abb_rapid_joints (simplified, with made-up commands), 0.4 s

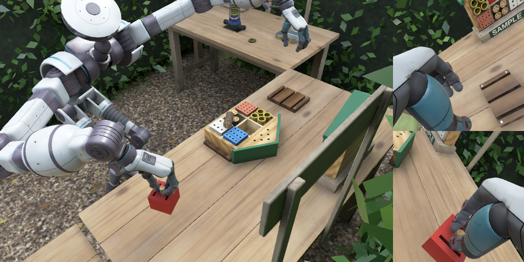R joints 135 69 -79 88 95 -72 -5, 811 -469 189, -1 -1 -100, 91 42 -1, 6, tips 22 44 153, 30 70 155, 6 70 155. L joints 154 51 -107 62 108 -64 -9, 941 471 244, 0 0 -100, -95 30 0, 51, tips 21 -23 153, 30 -94 155, 6 -94 154. Torso joints 250. Camera 1230 -882 940, -40 62 -68, 87 49 -7
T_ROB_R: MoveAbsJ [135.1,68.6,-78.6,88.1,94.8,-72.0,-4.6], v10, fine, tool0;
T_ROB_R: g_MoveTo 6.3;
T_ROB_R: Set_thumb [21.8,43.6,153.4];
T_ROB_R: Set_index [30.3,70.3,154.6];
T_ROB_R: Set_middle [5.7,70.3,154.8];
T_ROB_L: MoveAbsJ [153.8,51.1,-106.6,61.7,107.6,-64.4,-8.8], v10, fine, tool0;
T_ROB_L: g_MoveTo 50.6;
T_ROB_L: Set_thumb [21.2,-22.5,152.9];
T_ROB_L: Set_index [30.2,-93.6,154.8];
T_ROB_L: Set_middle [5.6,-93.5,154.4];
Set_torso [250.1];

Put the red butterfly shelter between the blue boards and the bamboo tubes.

T_ROB_R: MoveAbsJ [133.6,61.1,-77.7,87.5,99.6,-71.8,-12.0], v300, fine, tool0;
T_ROB_R: g_MoveTo 0.0;
T_ROB_R: Set_thumb [22.9,60.4,148.2];
T_ROB_R: Set_index [29.6,59.1,150.7];
T_ROB_R: Set_middle [6.3,64.2,151.9];
T_ROB_L: MoveAbsJ [153.4,51.1,-106.7,61.8,107.6,-64.0,-8.8], v10, fine, tool0;
T_ROB_L: Set_thumb [21.3,-22.2,152.9];
T_ROB_L: Set_index [30.2,-93.6,154.7];
T_ROB_L: Set_middle [5.6,-93.6,154.3];
Set_torso [253.6];
